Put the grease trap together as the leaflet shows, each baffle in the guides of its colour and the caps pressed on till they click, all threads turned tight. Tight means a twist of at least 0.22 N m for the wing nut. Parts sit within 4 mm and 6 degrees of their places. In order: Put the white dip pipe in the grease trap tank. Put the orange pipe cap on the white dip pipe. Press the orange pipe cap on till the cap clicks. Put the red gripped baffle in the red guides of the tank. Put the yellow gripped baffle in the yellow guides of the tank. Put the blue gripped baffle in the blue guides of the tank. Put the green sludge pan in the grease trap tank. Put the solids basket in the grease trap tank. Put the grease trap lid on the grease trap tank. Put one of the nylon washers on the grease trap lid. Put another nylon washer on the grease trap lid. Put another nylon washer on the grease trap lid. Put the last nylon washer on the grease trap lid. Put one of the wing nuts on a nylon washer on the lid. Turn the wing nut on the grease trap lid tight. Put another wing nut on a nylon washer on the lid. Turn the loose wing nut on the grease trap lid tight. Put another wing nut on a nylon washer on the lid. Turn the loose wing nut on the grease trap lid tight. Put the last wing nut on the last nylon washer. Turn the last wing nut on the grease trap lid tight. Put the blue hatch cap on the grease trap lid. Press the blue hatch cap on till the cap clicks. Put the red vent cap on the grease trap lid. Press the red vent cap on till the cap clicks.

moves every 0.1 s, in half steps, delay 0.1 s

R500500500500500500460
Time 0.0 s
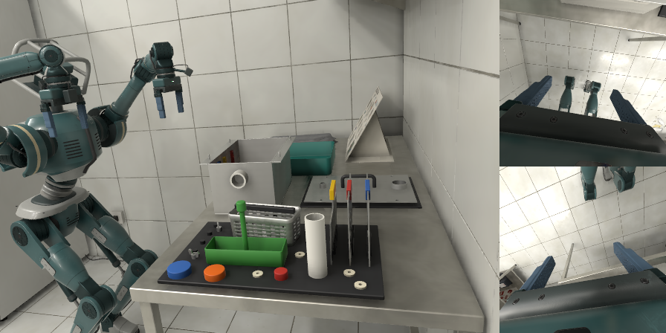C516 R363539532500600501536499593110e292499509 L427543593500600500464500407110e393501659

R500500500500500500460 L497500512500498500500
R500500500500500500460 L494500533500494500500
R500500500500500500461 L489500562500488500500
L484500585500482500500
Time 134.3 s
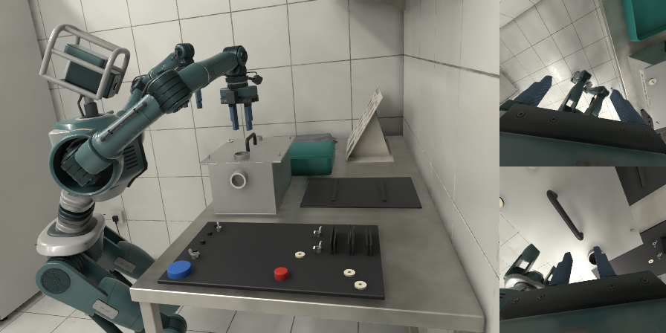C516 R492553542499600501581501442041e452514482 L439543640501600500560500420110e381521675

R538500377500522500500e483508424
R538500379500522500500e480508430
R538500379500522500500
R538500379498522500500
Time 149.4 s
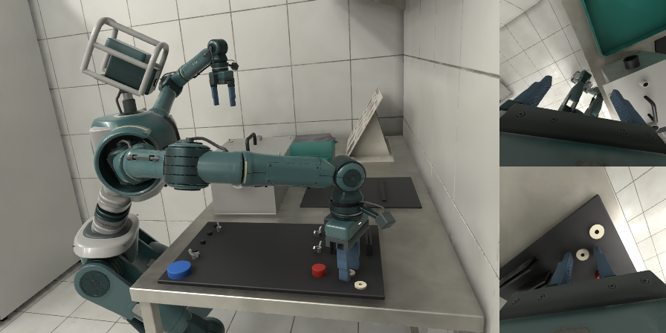C516 R541613426499600500440499420030e468545423 L472543630501600500560500420110e414521666

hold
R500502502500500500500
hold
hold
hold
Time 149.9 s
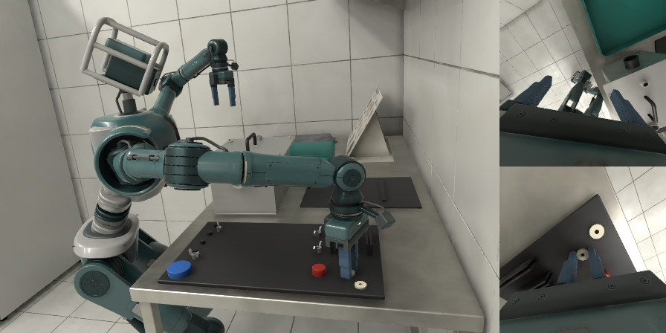C516 R542613426499600499441499420022e468545423 L472543630501600500560500420110e414521666

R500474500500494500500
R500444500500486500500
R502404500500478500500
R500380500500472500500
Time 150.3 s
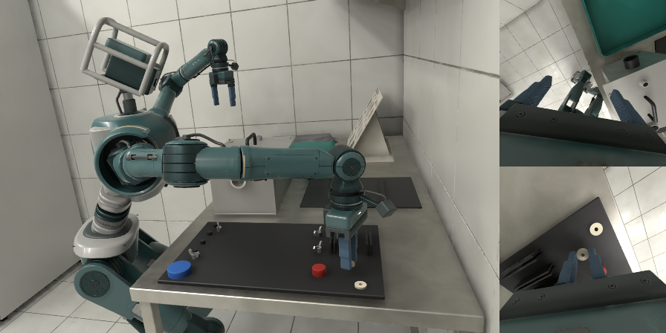C516 R542606426499600500446499416022e467543422 L472543630500600500560500420110e414521666

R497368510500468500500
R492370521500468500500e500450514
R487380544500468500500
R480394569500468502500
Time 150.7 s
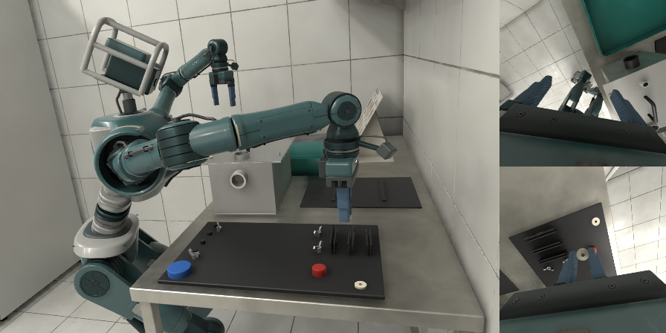C516 R541579429500600500466500406022e466535424 L472543630500600500560500420110e414521666

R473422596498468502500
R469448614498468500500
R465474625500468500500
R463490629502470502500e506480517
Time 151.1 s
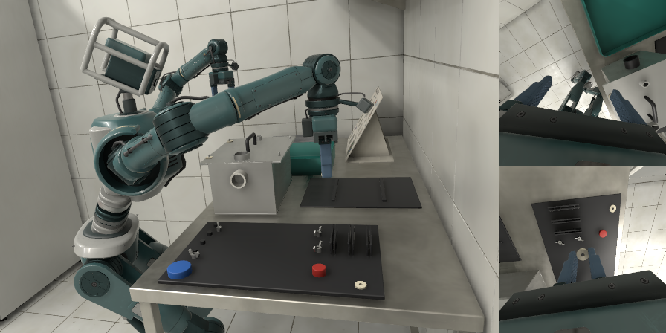C516 R535564450500600499489499401022e466528427 L472543630500600500560500420110e414521666

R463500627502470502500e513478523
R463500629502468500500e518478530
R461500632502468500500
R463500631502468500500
